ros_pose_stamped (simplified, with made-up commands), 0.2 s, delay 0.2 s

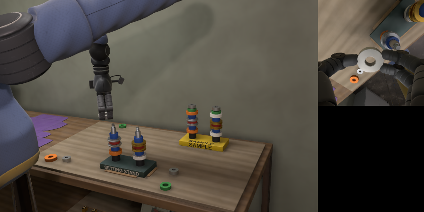R 584 -122 201, 0 1 -100, -81 -59 -1, 42, tips 0 -35 159, 15 29 159, -15 29 159. Base. Camera -484 -818 612, 88 38 -29, 38 -92 -5
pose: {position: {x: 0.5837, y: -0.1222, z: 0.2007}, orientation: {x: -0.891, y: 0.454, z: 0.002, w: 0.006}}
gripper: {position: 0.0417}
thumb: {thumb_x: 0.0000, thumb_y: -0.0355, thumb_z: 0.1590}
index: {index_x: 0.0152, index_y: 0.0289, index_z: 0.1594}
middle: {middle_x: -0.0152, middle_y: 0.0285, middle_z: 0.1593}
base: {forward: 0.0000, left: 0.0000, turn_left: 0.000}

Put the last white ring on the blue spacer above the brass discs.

pose: {position: {x: 0.5598, y: -0.2183, z: 0.2249}, orientation: {x: -0.891, y: 0.454, z: 0.003, w: 0.001}}
gripper: {position: 0.0266}
thumb: {thumb_x: 0.0000, thumb_y: -0.0222, thumb_z: 0.1548}
index: {index_x: 0.0152, index_y: 0.0171, index_z: 0.1545}
middle: {middle_x: -0.0152, middle_y: 0.0180, middle_z: 0.1550}
